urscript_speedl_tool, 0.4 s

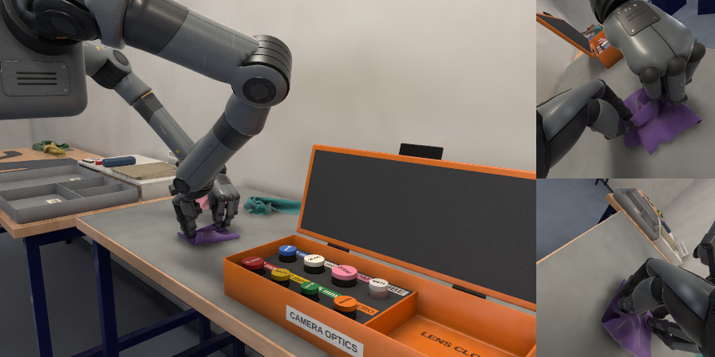R -206 365 1057, 8 99 9, -63 -2 78, 0, tips 16 37 124, 24 51 125, 6 51 125, -14 43 56. L -132 367 1115, -5 100 -7, -61 3 79, 0, tips 16 -34 124, 24 -49 124, 6 -47 124, -14 -43 56. Camera 397, 0 21 98, 100 0 0

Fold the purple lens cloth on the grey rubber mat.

speedl(in_tool([0.004, -0.001, 0.023, 0.02, -0.01, 0.00]), a=5) # right
rq_move(255) # right
set_thumb([0.000, 0.000, 0.000]) # right
set_index([0.000, 0.000, 0.000]) # right
set_middle([0.000, 0.000, 0.000]) # right
set_ring([0.000, 0.000, 0.000]) # right
speedl(in_tool([-0.001, 0.001, 0.021, 0.01, -0.03, 0.00]), a=5) # left
rq_move(255) # left
set_thumb([0.000, 0.000, 0.000]) # left
set_index([0.000, 0.000, 0.000]) # left
set_middle([0.000, 0.000, 0.000]) # left
set_ring([0.000, 0.000, 0.000]) # left
